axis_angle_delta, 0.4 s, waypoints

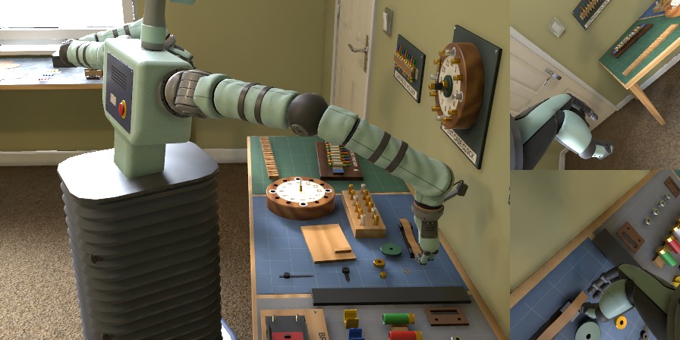R 417 -677 48, 33 56 -76, -39 -66 -64, 16, tips 13 25 104, 18 53 105, 4 54 105. L 302 419 203, 0 1 -100, -94 34 0, 26, tips 13 -12 104, 13 -66 105, 5 -36 62. Base. Camera -436 -1441 753, 44 79 -42, 87 -49 -1

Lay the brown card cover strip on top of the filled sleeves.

right position: 0.3 0.0 -0.4; rotation: -0.64 -0.13 -0.76 0.3; gripper: 1.5; thumb: 0.0 0.0 0.0; index: 0.0 0.0 0.0; middle: 0.0 0.0 0.0
left position: -0.1 0.1 0.0; rotation: -0.64 -0.69 0.34 0.4; gripper: 2.6; thumb: 0.1 0.0 0.0; index: 0.0 0.0 0.0; middle: 0.0 0.0 0.0
base: 0.0 0.0 0.0
